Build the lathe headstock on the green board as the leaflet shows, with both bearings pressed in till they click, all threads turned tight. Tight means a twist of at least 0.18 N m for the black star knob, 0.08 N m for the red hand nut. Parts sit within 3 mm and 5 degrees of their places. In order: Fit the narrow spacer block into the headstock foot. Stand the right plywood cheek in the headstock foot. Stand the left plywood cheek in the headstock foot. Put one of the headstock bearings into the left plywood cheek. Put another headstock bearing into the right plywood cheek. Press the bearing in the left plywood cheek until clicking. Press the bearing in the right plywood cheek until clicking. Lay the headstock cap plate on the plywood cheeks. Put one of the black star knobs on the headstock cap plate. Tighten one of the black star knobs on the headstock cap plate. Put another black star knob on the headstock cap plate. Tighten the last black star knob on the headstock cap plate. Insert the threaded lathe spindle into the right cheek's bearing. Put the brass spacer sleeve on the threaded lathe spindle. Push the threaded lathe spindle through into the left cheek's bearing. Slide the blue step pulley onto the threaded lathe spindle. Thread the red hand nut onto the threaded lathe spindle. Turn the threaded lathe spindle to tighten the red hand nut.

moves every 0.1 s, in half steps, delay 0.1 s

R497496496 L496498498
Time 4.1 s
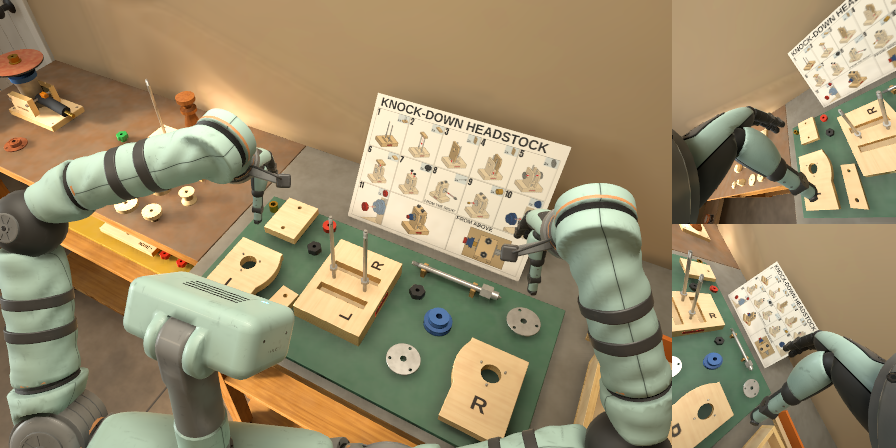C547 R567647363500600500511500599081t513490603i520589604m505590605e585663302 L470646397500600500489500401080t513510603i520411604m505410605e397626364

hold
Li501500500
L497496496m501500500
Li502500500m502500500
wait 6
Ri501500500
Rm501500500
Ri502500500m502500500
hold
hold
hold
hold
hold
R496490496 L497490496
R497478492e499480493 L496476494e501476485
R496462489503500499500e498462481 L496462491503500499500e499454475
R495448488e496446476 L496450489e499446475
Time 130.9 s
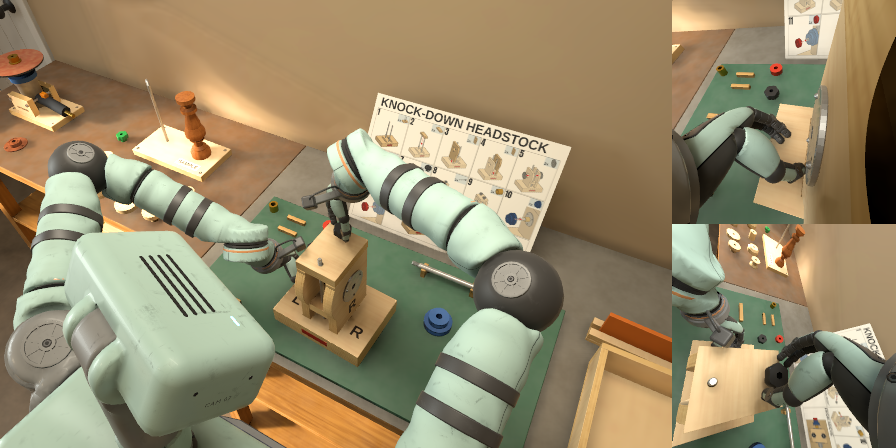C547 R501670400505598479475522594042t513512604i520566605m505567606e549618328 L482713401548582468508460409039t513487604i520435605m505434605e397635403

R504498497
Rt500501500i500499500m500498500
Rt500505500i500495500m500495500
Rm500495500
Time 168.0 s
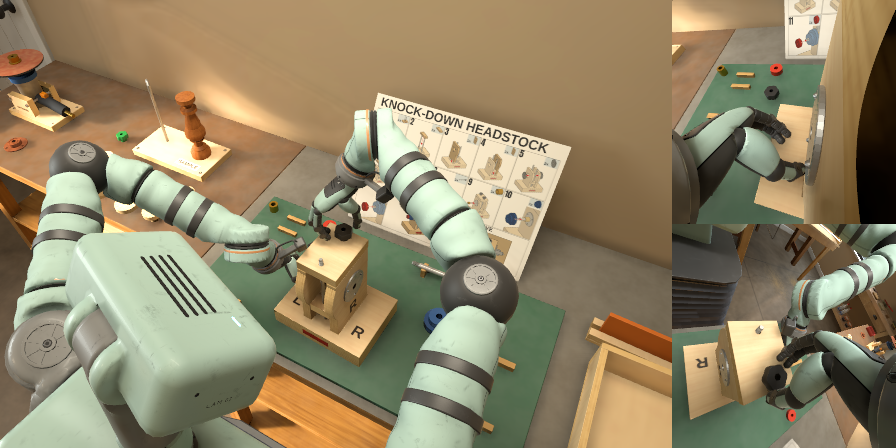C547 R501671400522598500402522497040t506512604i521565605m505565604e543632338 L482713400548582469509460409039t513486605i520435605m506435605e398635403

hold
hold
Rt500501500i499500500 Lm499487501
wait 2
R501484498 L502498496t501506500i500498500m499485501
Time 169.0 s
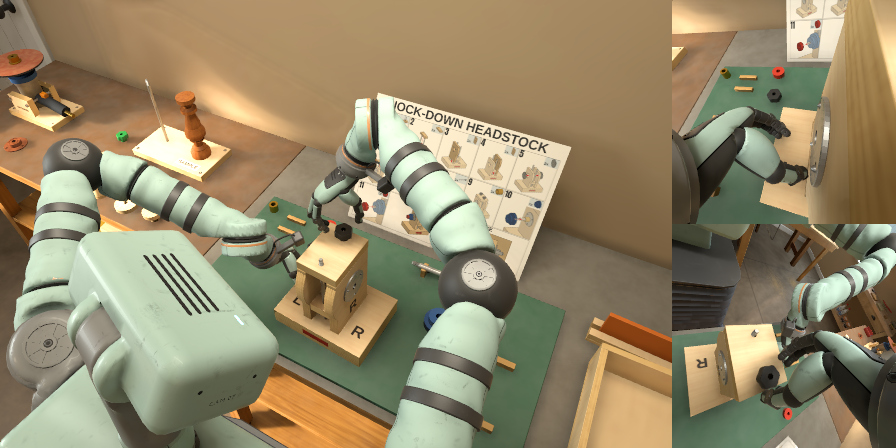C547 R501665400521598500402521497046t512510604i520568605m505568605e542630337 L481709402548582468509459409052t513492604i520433605m505421606e396634402

L431474521509460500500t499497500m501511499
L420490525513442502500m501511499
L416500525513432505500
L423502524513426509500
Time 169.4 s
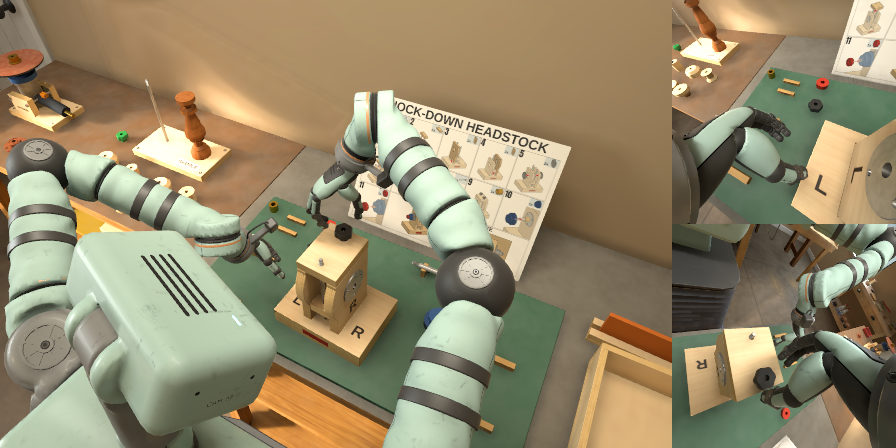C547 R501663400522598500402522497046t512510604i520568605m505568605e541628337 L465705408555583492540466415045t513490605i520433605m505431605e385630398

L435500523512424511500
L446498522511424514500
L455498518508426515500e555488512
L465496516505430516500
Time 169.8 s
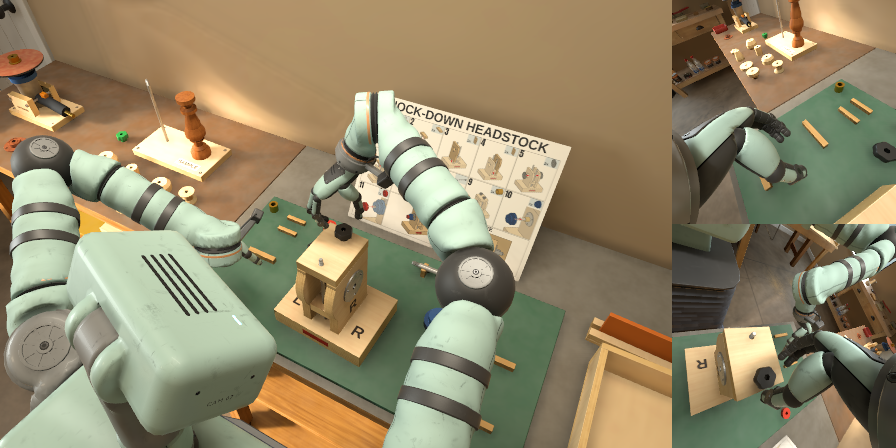C547 R501663400522598500402522497046t512510604i520568605m505568605e541628337 L451705414542587527582476448044t513489605i520433605m506432605e387629399

L476494517503432517500
L483494516498432517500
L490494515495432515500
L497494514492434512500
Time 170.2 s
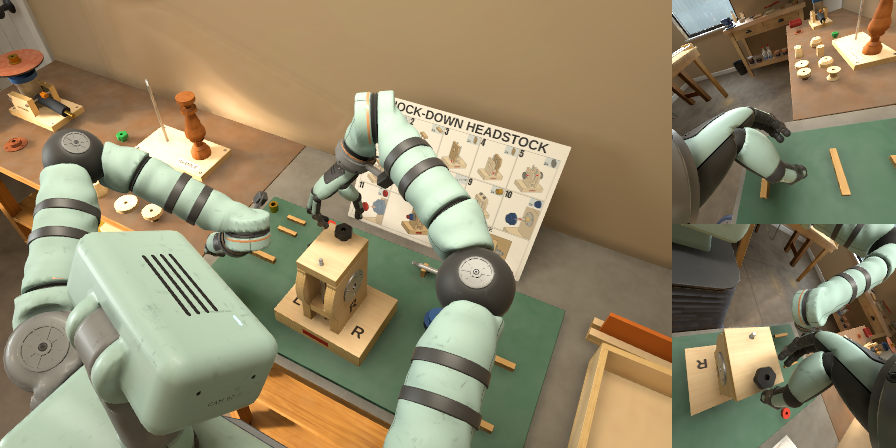C547 R501663400522598500402522497046t512510604i520568605m505568605e541628337 L445705418517590541598486490044t513489605i520433605m506432605e398628401

L504494515491434509500
L508494515489434508500
L512496515487434504500
L519496516486434502500
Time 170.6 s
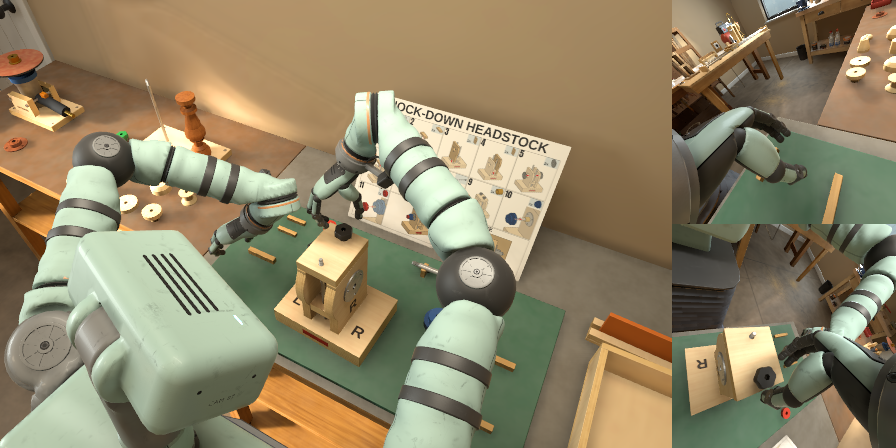C547 R501663400522598500402522497046t512510604i520568605m505568605e541628337 L445704422487593533588496547044t513489605i520433605m506432605e408631403

L523496516487434500500
L529498517489432495500
L534500517490432493500
L538502514491432491500
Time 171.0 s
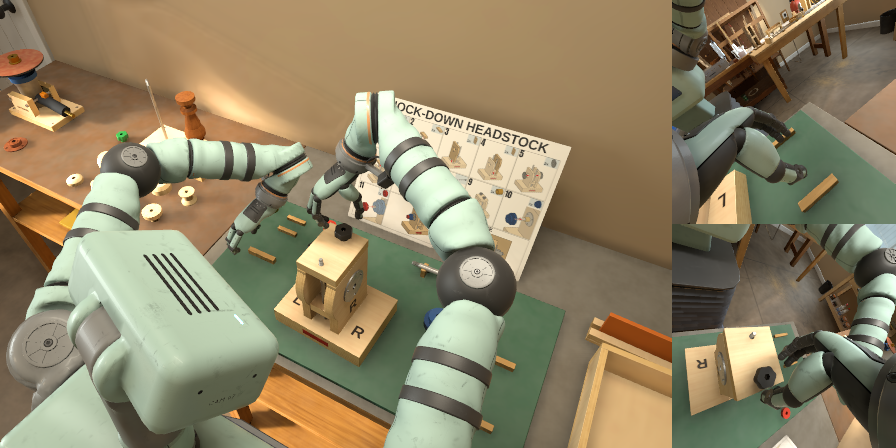C547 R501664400522598500402522497046t512510604i520568605m505568605e541628337 L450705426476596513553502585044t513489605i520433605m506432605e416638404

L542504514493432487500
L548506515496432485500
L554508514499430484500
L559510512504430484500
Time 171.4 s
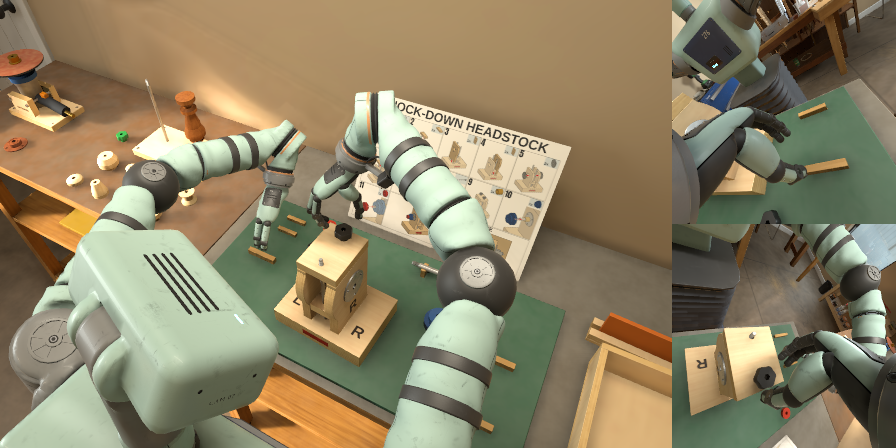C547 R501663400522598500402522497046t512510604i520568605m505568605e541628337 L461706429483598496503504600044t512489605i520433605m506432605e421648404

L563514512507430486500
L570518513509428487500
L572518512511430488500e485548499
L563514509512442490500
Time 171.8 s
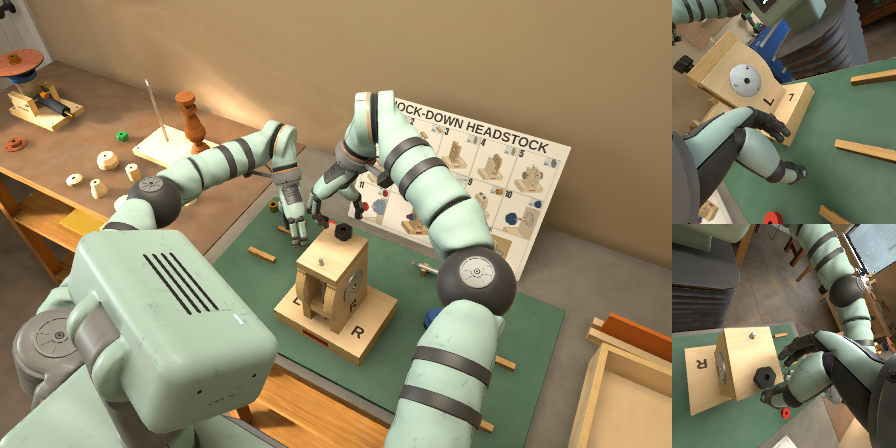C547 R501663400522598500402522497046t512510604i520568605m505568605e541628337 L476710433495600495451502587044t512489604i520433605m506432605e420657405

L548510506510456494500
L529504501507476495500
hold
hold
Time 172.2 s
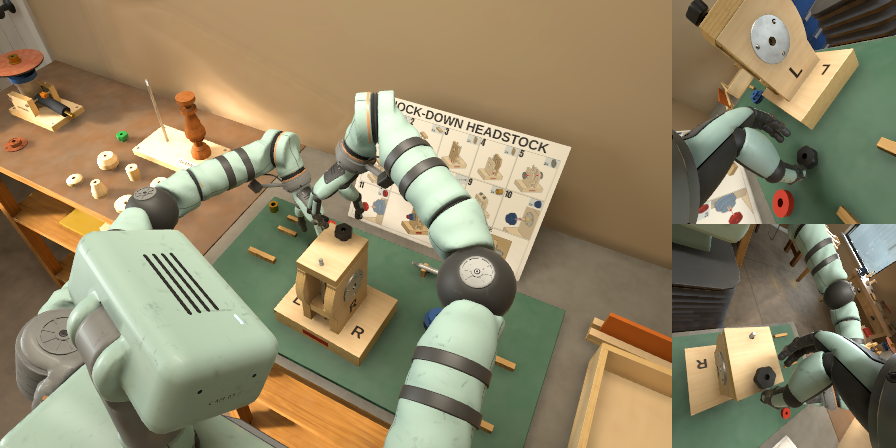C547 R501664400522598500402521497046t512510604i520568605m505568605e541628337 L484713434500600499430501571044t512489605i520433605m506432605e417663405

hold
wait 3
R498498495
hold
hold
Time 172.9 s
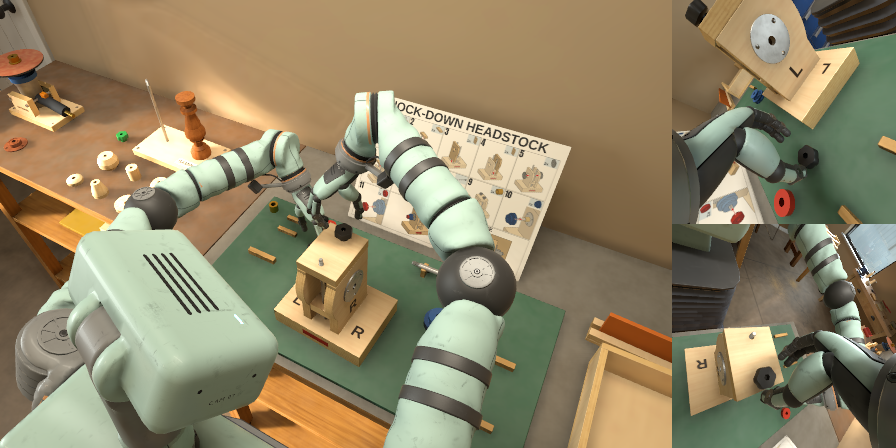C547 R501664400522598500402522497046t512510604i520568605m505568605e541628337 L484713435501600500430501571044t512489604i520433605m506432605e416664405

hold
L500504496
L500514496502504501500
L502524496501506503500
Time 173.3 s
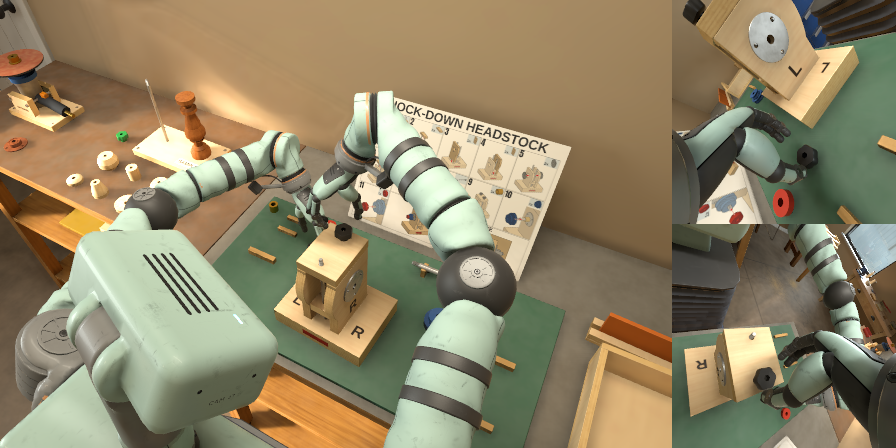C547 R501664400522598500402522497046t512510604i520568605m505568605e541628337 L484714435501600500430500572044t512489604i520433605m506432605e416664405

L502530496499506502500
L500528496500506500500
L501522494
L500514496
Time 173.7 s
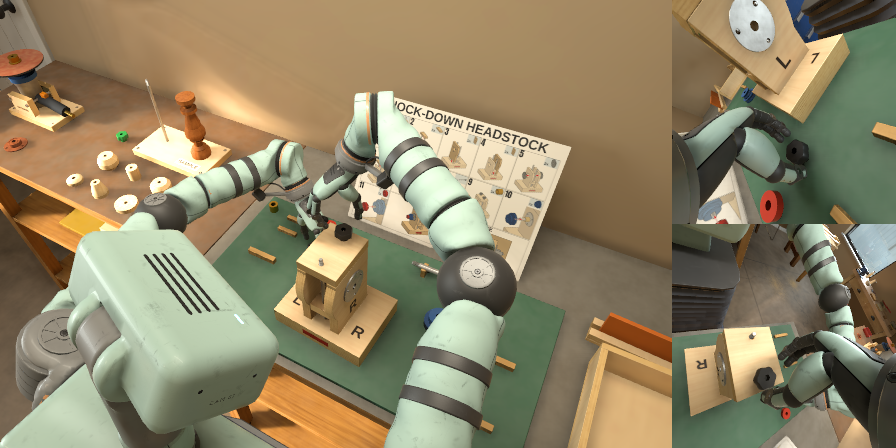C547 R501664400522598500402521497046t512510604i520568605m505568605e541628337 L485721435500600500434500575044t512489605i520433605m506432605e420667404

L500508496502500501500
hold
hold
hold
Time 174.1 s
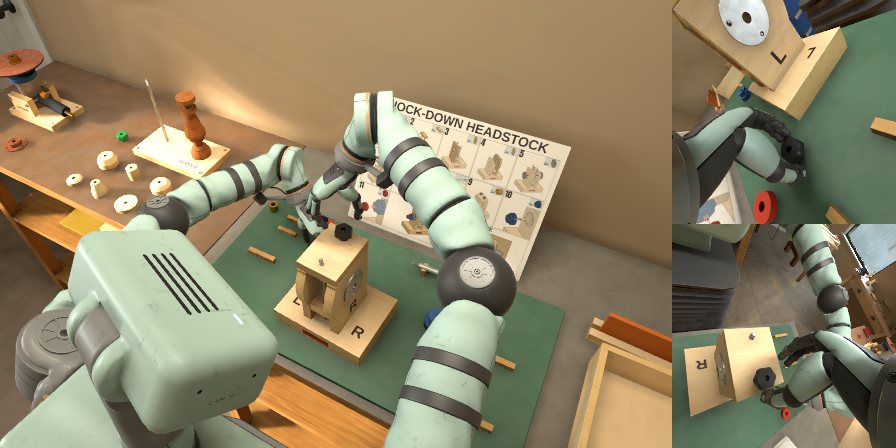C547 R501664400522598500402522497046t512510604i520568605m505568605e541628337 L485723434499600500434499575044t512489605i520433605m506432605e421668403

hold
hold
L498494495
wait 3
Lt500496500i500505500m500505500
hold
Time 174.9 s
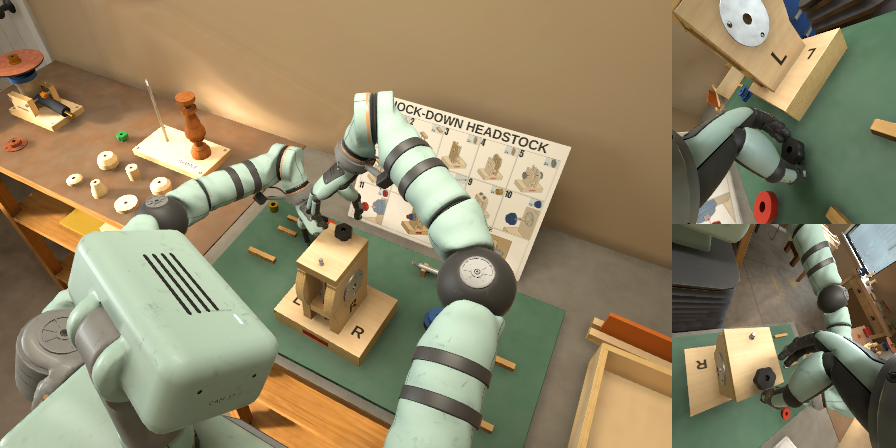C547 R501664400522598500402522497046t512510604i520568605m505568605e541628337 L485723434499600500434499575044t512489604i520433605m506432605e420668404

Lt500496500i500505500m500505500
Lt500496500i500505500m500505500
Lt500496500i500505500m500505500
Lt500496500i500505500m500505500
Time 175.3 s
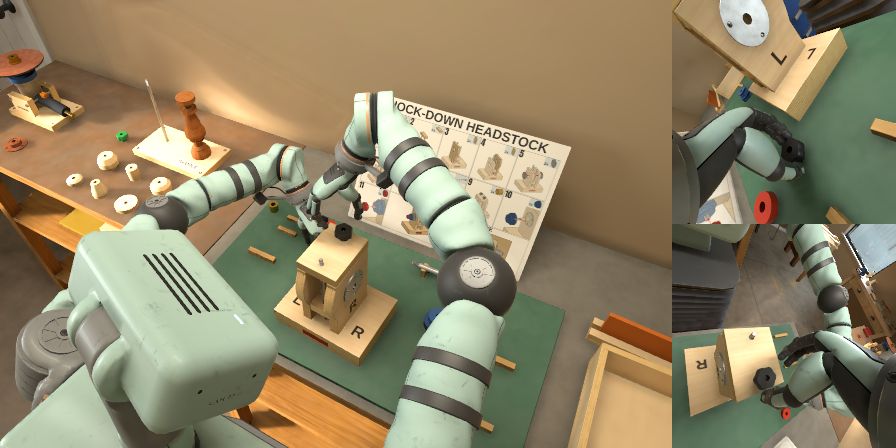C547 R501664400522598500402522497046t512510604i520568605m505568605e541628337 L485723434499600500434499575035t513486605i520438605m505437605e420668404

Lt500496500i500505500m500505500
Lt500501500i500499500m500505500
Lt500497499i500502499m500501499
Lt501490498i499504499m500503499
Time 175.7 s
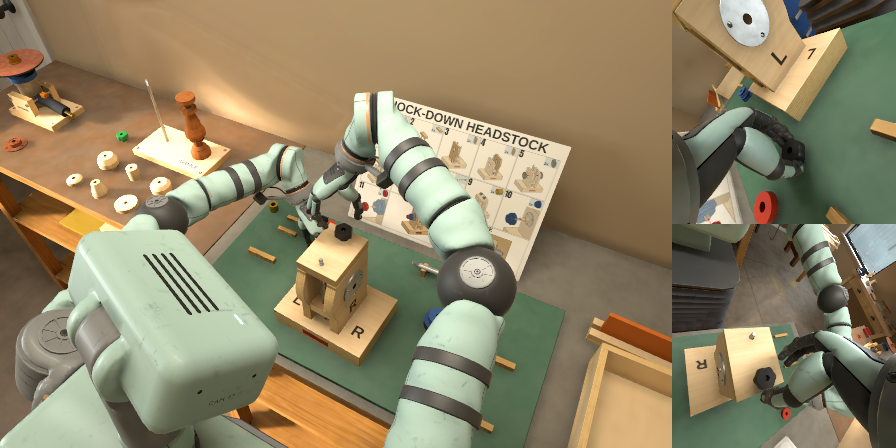C547 R501664400522598500402522497046t512510604i520568605m505568605e541628337 L485723434499600500434499575028t512484605i520442606m506443606e420668404

Lt501483496i499507498m500505497
Lt501487498i499505499m500504499
Li499507499m500505499
hold
